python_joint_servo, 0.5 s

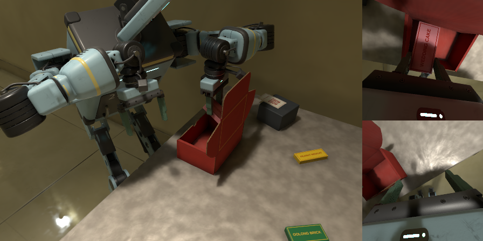R joints 143 33 -77 128 95 -100 94, 425 -107 194, 35 1 -94, 0 -100 0, 110. L joints 139 41 -83 122 103 -99 102, 431 156 151, 7 2 -100, 35 -94 1, 55. Torso joints 265. Base. Camera 1032 -431 727, -64 47 -61, 59 81 0
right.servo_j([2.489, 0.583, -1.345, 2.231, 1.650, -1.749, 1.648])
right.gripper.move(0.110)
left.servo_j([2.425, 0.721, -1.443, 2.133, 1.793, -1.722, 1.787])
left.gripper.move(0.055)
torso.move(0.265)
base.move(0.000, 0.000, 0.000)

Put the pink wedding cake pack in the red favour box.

right.servo_j([2.486, 0.584, -1.346, 2.233, 1.647, -1.746, 1.648])
left.servo_j([2.279, 0.727, -1.572, 2.178, 1.578, -1.590, 1.803])
left.gripper.move(0.043)
torso.move(0.266)
